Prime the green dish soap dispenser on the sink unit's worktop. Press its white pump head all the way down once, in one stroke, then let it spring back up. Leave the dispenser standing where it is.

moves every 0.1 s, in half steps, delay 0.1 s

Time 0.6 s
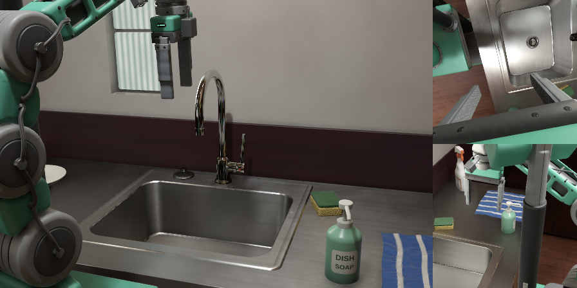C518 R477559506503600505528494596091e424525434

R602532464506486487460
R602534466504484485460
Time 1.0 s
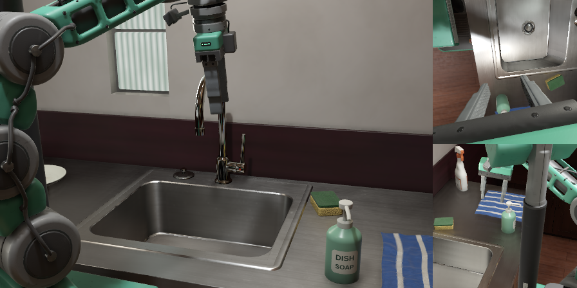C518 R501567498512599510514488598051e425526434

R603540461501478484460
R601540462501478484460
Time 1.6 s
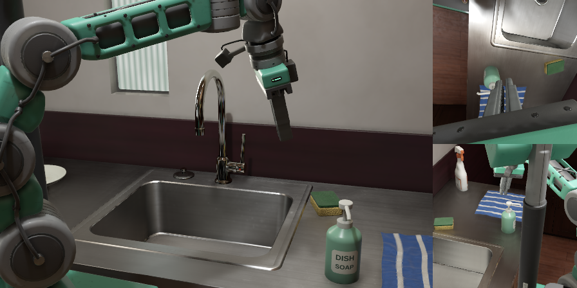C518 R533581487526596514486489598000e433529436

R586556470491474481500
R577556474491476483500
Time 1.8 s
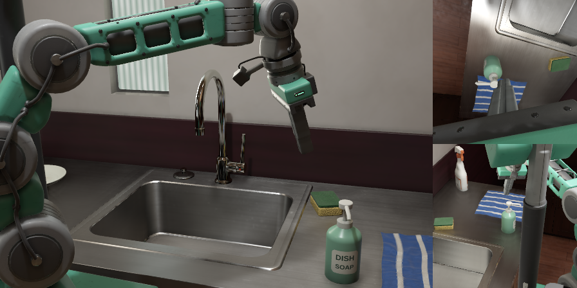C518 R540586484529595514479492597000e435529436

R559548478494480485500
R542538485494484489500
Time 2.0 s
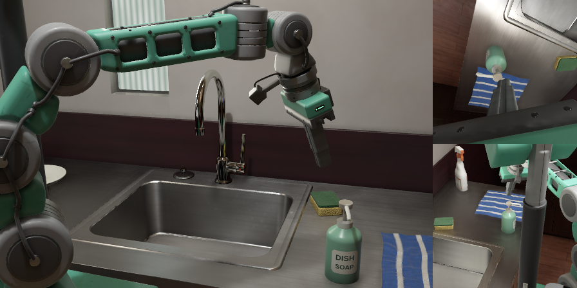C518 R548592482533593514470496595000e438531437

R523524492497490492500
R510512498
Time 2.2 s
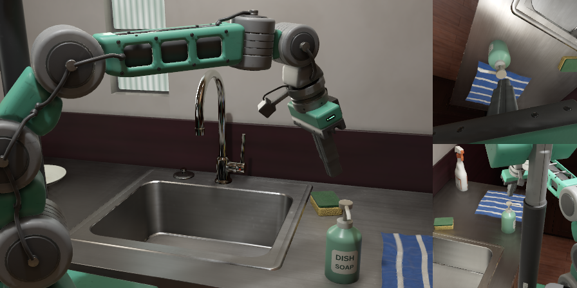C518 R551595480535593514465499594000e440531437

hold
hold
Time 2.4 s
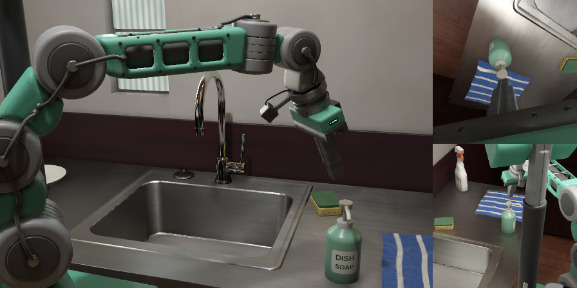C518 R552596480536592514464499593000e441532437

R502502502
R514510502
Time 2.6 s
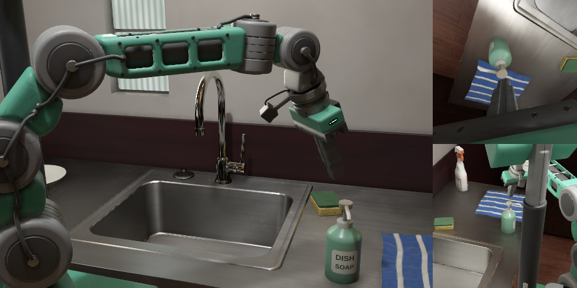C518 R552596480536592514464499593000e440532437

R527520504
R533532505500502500500
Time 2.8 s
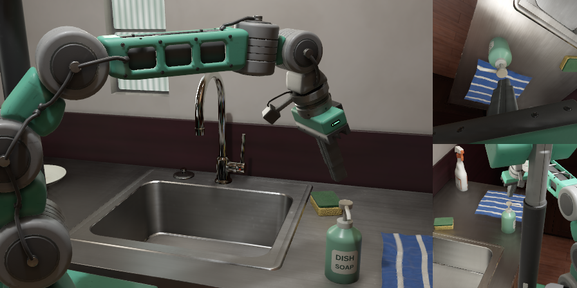C518 R554597480536592514464500593000e442532438

R531540505
R516540501
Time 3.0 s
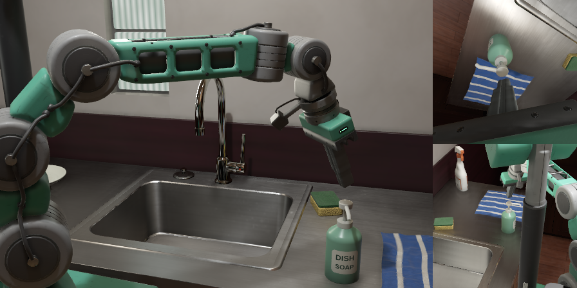C518 R558602481536592514465500594000e447534439

R506536501
R500532500
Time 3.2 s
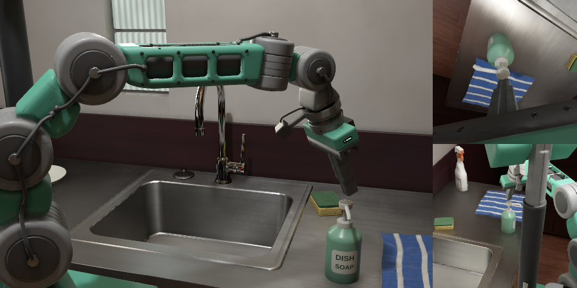C518 R559606481536592514465500594000e447535440

R500530500
R498530498
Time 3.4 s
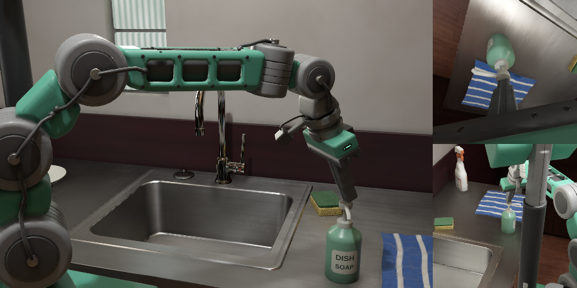C518 R559609481537592514465500594000e448535440

R498536498
R498544498
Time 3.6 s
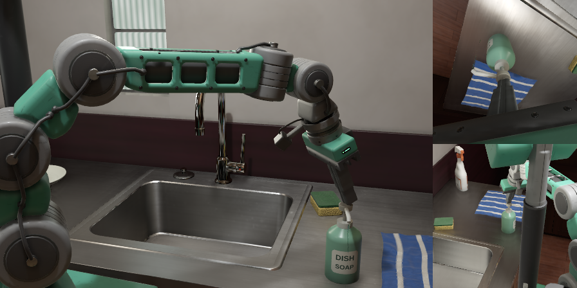C518 R559610481538592514465500594000e448535440

R498548498
R496554499
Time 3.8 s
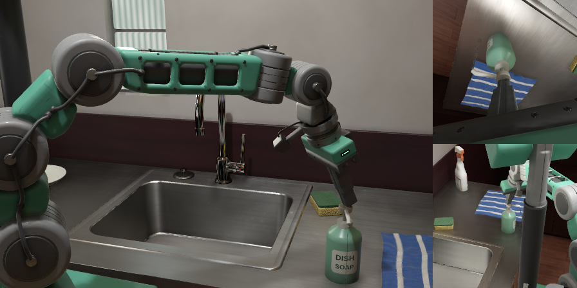C518 R559611481539591515465500594000e447535439

R496558499
hold
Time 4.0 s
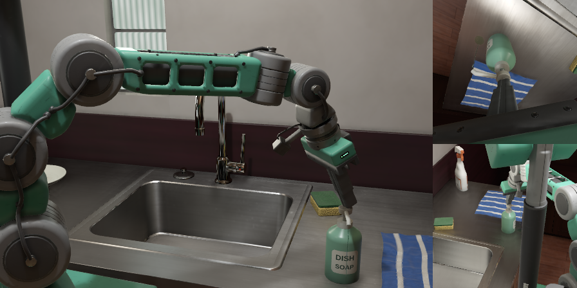C518 R559611481539591515465500594000e447535439

hold
hold
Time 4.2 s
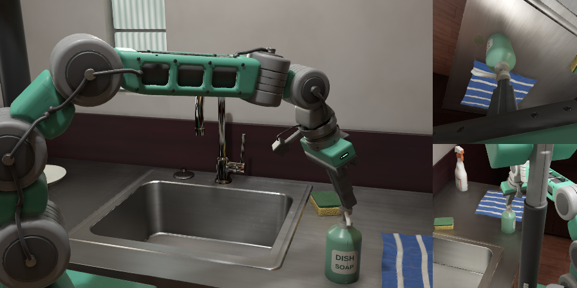C518 R559611481539591515465500594000e447535439

hold
hold
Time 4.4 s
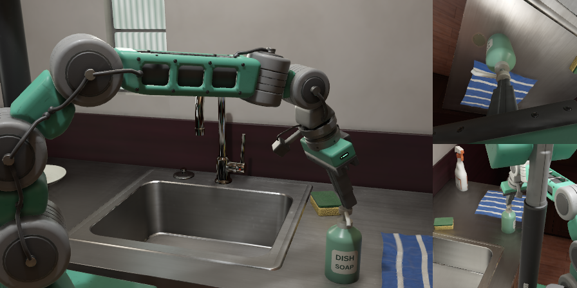C518 R559611481539591515465500594000e447535439

hold
hold
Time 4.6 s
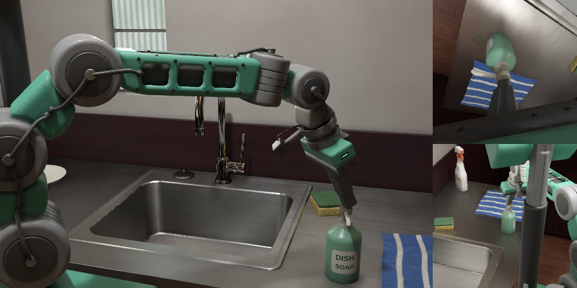C518 R559611481539591515465500594000e447535439

R498538498
R498520498
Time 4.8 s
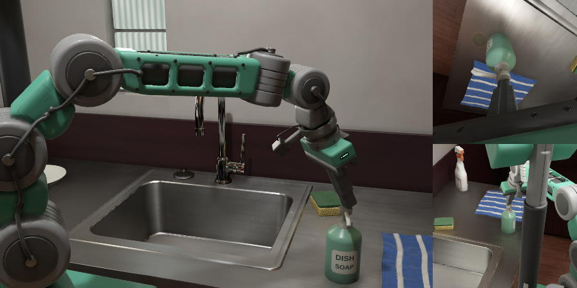C518 R559611481539591515465500594000e447535439

R500504498
R500486498497500505540
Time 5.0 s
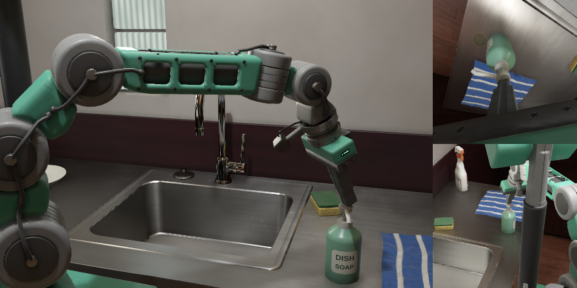C518 R559610481538591515465500594000e447535439

R496464499498500502540
R491442497500500500540
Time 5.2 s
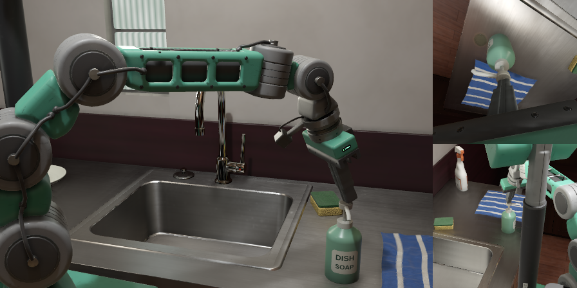C518 R559608481536592514465500594000e447535440

R476430490500500500540
R463434486500500500540
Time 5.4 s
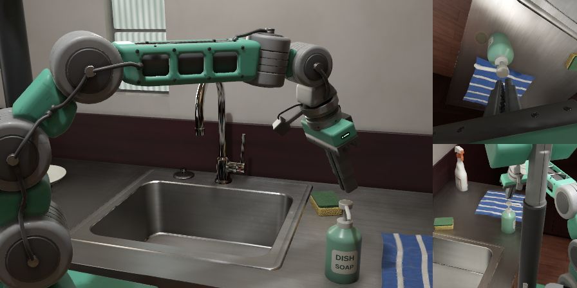C518 R557599480537592514465500594014e444533438

R459446484500500502540
R461456486500500502540
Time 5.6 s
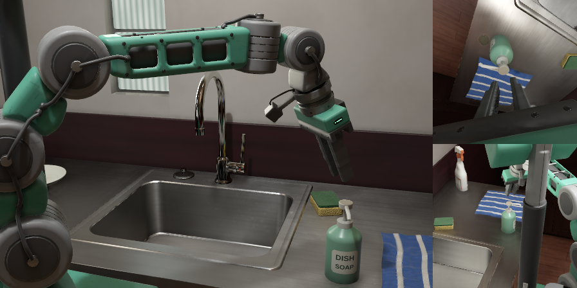C518 R553594479537592514465500594027e442532438

R470474489498500500540
R478484491498500500540
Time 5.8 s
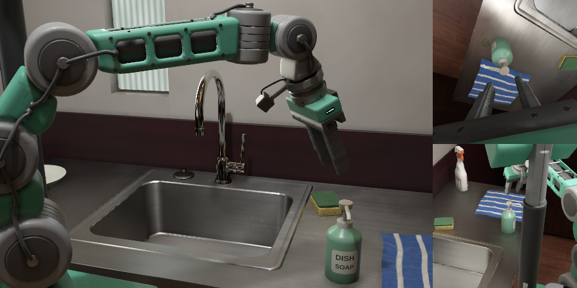C518 R549589477537592514465500594050e436530436

R489494496500500502540
R498498498500500502540
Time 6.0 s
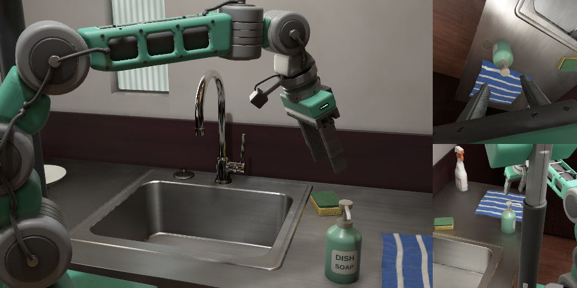C518 R547588477537592514465500594068e435530435

R500500500500500500540
R500500502500500500533
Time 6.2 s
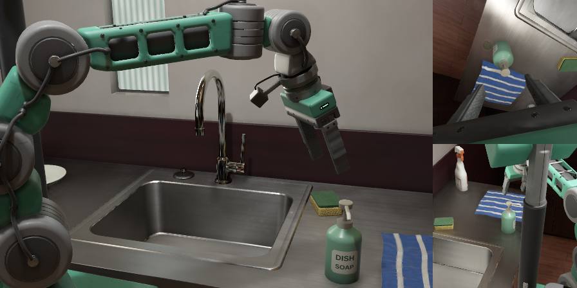C518 R547588477536592514465500594081e435530435

hold
hold
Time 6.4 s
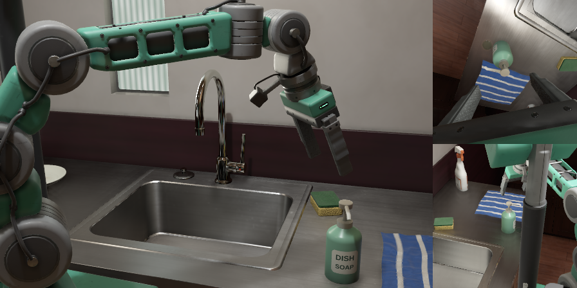C518 R547588477536592514465500594104e436530435

hold
hold
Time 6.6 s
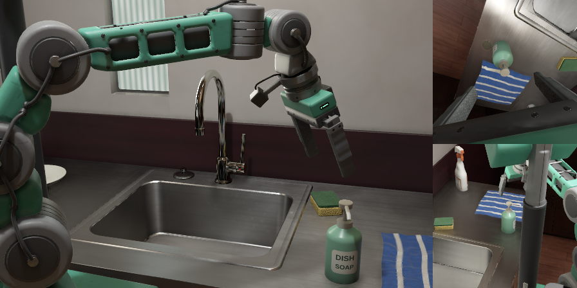C518 R547588477536592514465500594110e436530435

hold
hold
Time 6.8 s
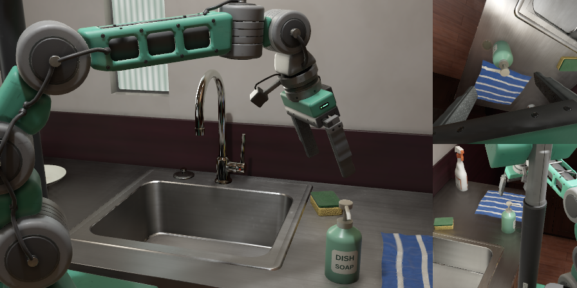C518 R547588477536592514465500594110e436530435

hold
hold
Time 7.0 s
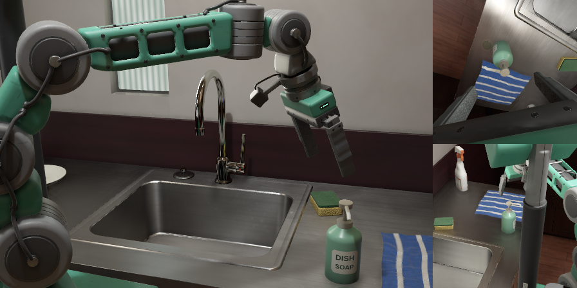C518 R547588477536592514465500594110e436530435

hold
hold
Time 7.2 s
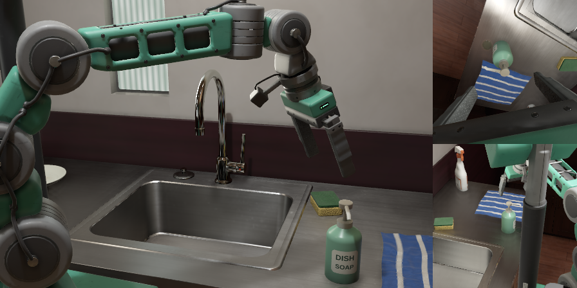C518 R547588477536592514465500594110e436530435

hold
hold
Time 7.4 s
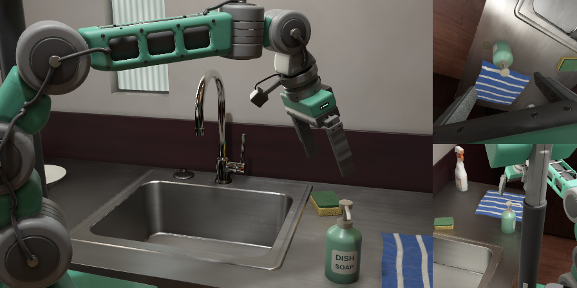C518 R547588477536592514465500594110e436530435

hold
hold
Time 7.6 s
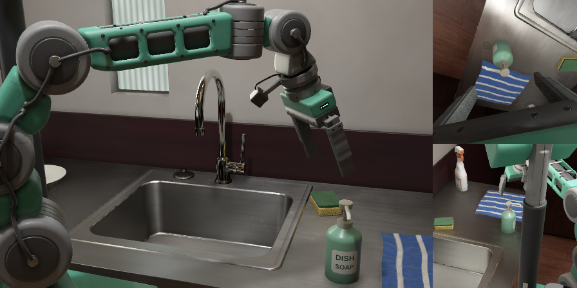C518 R547588477536592514465500594110e436530435

hold
hold
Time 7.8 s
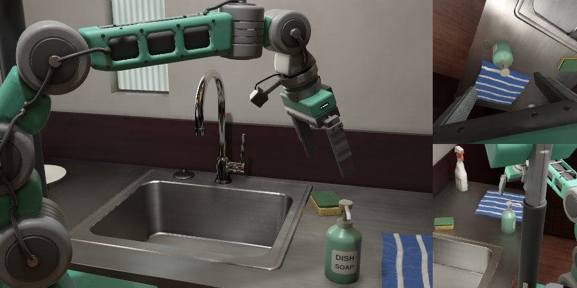C518 R547588477536592514465500594110e436530435

done
